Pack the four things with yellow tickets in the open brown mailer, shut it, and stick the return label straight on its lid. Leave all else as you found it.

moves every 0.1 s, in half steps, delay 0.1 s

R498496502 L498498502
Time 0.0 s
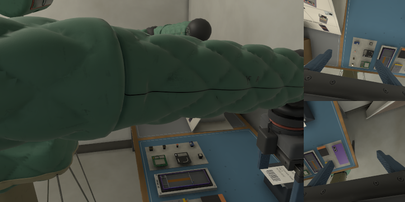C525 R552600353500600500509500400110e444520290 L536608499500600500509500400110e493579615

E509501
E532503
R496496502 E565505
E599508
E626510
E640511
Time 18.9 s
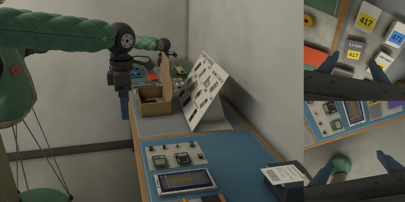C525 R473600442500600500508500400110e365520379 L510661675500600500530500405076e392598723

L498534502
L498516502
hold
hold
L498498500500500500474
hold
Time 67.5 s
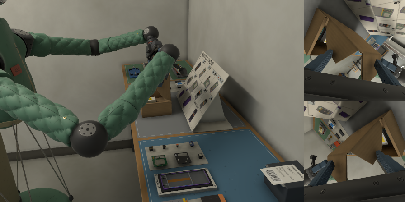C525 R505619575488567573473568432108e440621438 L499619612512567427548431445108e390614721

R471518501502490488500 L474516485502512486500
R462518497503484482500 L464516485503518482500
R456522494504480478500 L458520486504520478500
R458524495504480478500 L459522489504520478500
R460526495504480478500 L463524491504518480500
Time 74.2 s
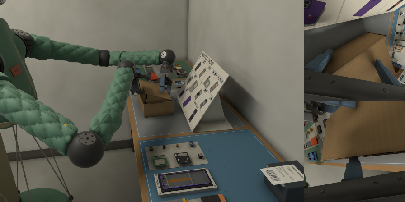C525 R475647589523578558515557419000e436631437 L508655595490579439471439426108e409627698

hold
hold
R485490483496498497500 L500508498508498501500
R473484467491496492500 L504512501514496502500
R478482451479488480500 L502512502518496501500
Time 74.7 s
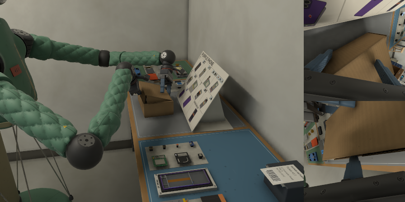C525 R474647588524577558515556419000e435631436 L508655595489579440472440425108e410627698

R491484446467480470500e512442480 L500512502520498502500
R504484446458474462500e517430483 L499508504520500502500
R510486445456474460515e517430487 L499506504520500504500
R512486443454472459500 L499504504516498503500
R514484446452472459519 L500502502514498500500
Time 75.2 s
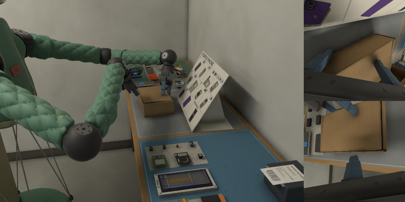C525 R472644575538583541541525412000e437617430 L509657596487586451474450418108e413623696

R514482444453472457500
R516484442455474457504 L498500500
R524484433454474459500 L500482500
R531484426454474459503e487450461 L500458502504498501493
R542486412460476462500e471454444 L499428506504496499500
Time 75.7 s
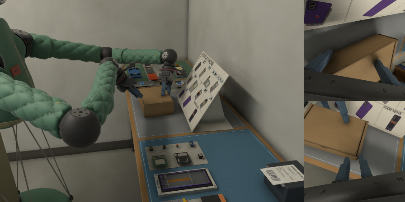C525 R477641561561577520561471426023e438603424 L509657597487589456475454415107e414621695

R550490403467480470500e459464432 L493414515506490499466
R558496401476486477500e452476428 L484428534512480500500
R565500398482490485500e446484427 L478446553516472499465
R564502402488492488500e445490433 L475466562518468499500
R564502404488494490500e449492442 L474470564518466499464
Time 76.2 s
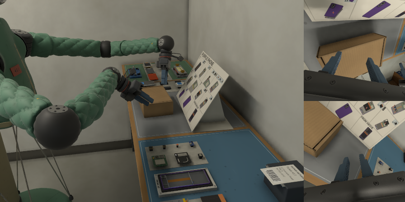C525 R491639536576564512560438449026e427593407 L507640603493592462486462409053e412611701

R566504404488494488500e452492449 L473472562518466499500
R566504404488494488500 L473474560516468499474
R566502402488492488500 L476474553514472499500
R564500404488492490500 L480478543512478500500
R566500402488492490500e463496469 L488488524508486501500
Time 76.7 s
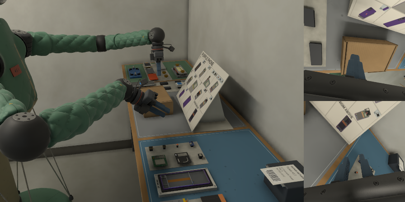C525 R509641511581557510556427460026e413590392 L501633619503597476513476404000e404604712

R566502404488494488500e470490474 L494494509
R566502404488494488500
R566502402488494488500
R566500404488492488500
R564500404488492488500
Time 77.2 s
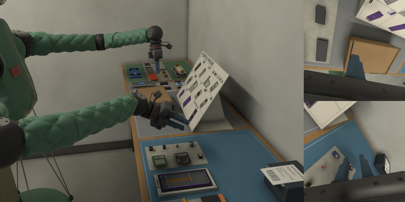C525 R527642486586550509550418472026e402589383 L499632622504598480519479404000e403603714

R564500404488492488500e491500494
R564500404488494488500e496494497
R563500408488494490500e504500503
R564502404488494490500e507510505
R564500406488492488500e507508505
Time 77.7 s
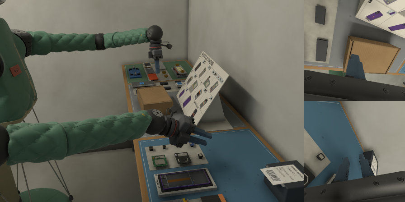C525 R544643461590542510543411484026e397588379 L499632622504598480519479404000e402603714

R564500404488492488500
R563498408488494488500
R564498406488494488500
R563500410488494490500
R558500413488494490500
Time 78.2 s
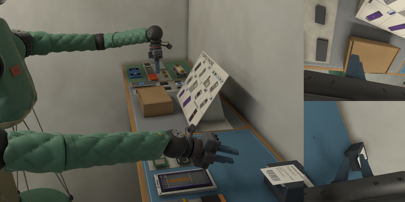C525 R561644436593534513534406496026e397590380 L499632622504598480519479404000e402603714

R544498437492494490500
R528498454493496493500
R514496476
hold
hold
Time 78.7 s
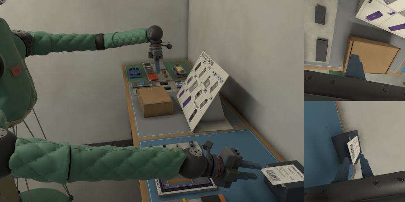C525 R572645420595529515528404505026e400594382 L499632622504598480519479404000e402603714

hold
hold
hold
R497494504 L497498504
R499494506
R499494506 L497498504
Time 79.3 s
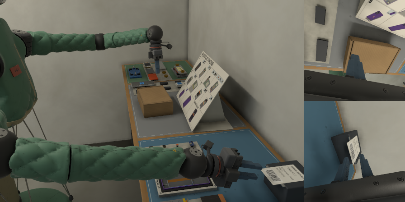C525 R572645420595529514528404505026e401594382 L499632622504598480519479404000e402603714

hold
hold
R510506502
R524516502500502500500
R533520506
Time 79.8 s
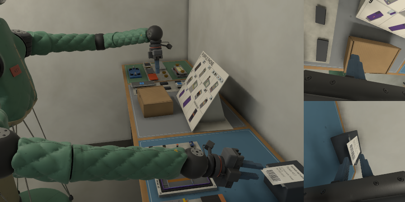C525 R574646421595529514528404505026e402595383 L499632622504598480519479404000e402603714

R538514505
R533508506
R528502505500500500474
R515494505
R506488503
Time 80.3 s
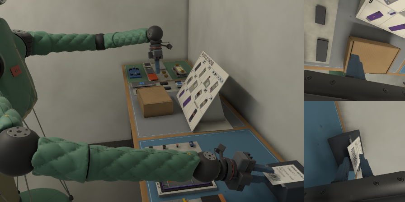C525 R583650422595529514529404504026e409598390 L499632622504598480519479404000e402603714

hold
R497494504
hold
hold
R495472503
R491448503
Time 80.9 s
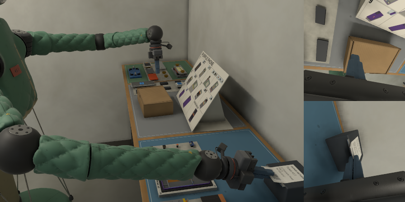C525 R583649422595529513529404504000e410597390 L499632622504598480519479404000e402603714

R487424502 L497496504
R486416498
R486410501
R481420513
R471438539
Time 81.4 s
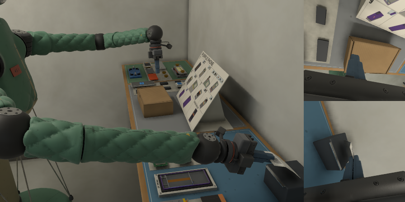C525 R581632422595529514528404504000e408582387 L499632622504598480519479404000e402603714

R457460568
R448484588e500496500 L498498502
R444496600e504504503
R441502605
R441502603500498500500
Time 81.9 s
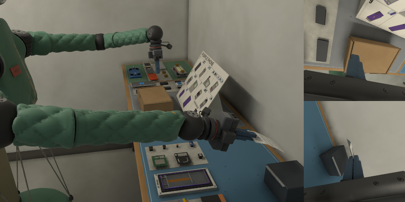C525 R570624439595529513529404504000e404576384 L499632622504598480519479404000e402603714

R441502603
R443502602
R443504602e523514516
R443502604500498500500e525508519
R441504603e529508521
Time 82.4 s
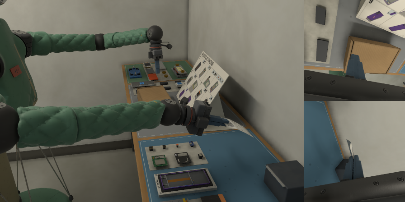C525 R556625465595529514529404504000e404579384 L499632622504598480519479404000e402603714

R441504601e534512526
R443502602e537510529
R443502602500498500500e541508534
R443504604e542512536
R441504603e548510541
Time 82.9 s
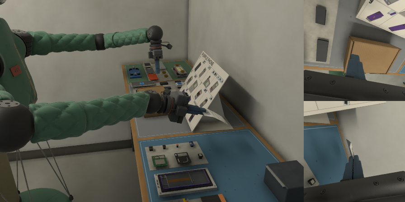C525 R541627491594529515529404505000e410580388 L499632622504598480519479404000e402603714

R441504601e551510546
R444502600500498498500e550512548 Le507502493
R443502602e553514554
R442502599e555516559
R439506603e558516563
